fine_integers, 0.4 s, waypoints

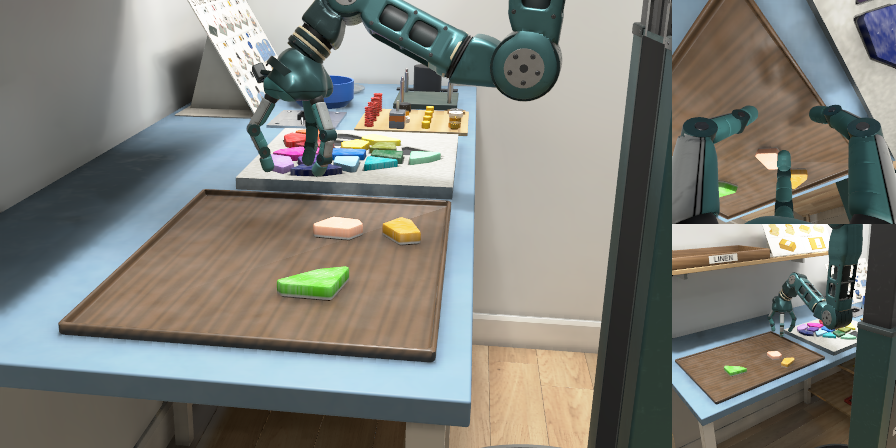R 414 -22 80, 1 5 -100, -96 -29 -3, 70, tips 0 -43 153, 37 21 153, -37 22 153. Base. Camera 262 1184 395, 8 -94 -32, -100 -8 0
41440,-2213,8038,-24888,18379,318,6957,0,-4345,15307,3685,2128,15269,-3746,2163,15255,0,0,0

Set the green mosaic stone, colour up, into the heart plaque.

40304,13925,7746,-28553,12499,295,6981,0,-4298,15305,3709,2106,15263,-3834,2208,15248,4,1,1
